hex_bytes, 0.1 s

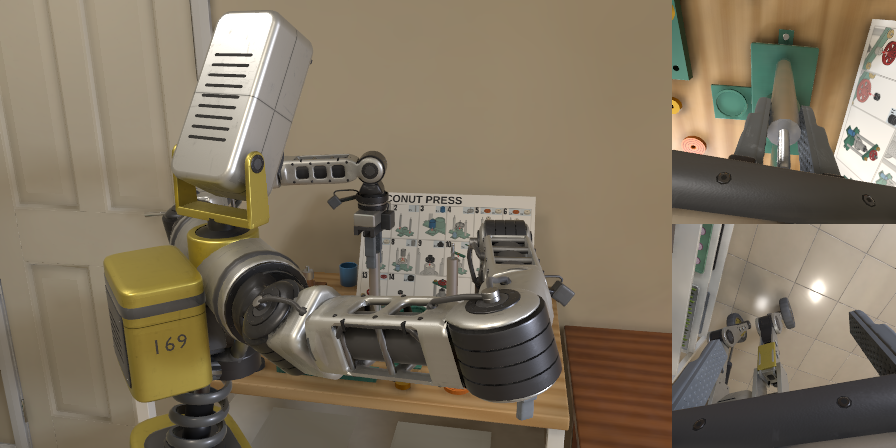R 205 505 837, 0 100 0, 37 0 -93, 110. L 65 533 1423, 1 100 0, 39 0 92, 24. Base. Camera 720, -1 30 95, 100 3 0

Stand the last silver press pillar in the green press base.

8008008008008008000007FF7FF8007F3816A8BDE4800800800
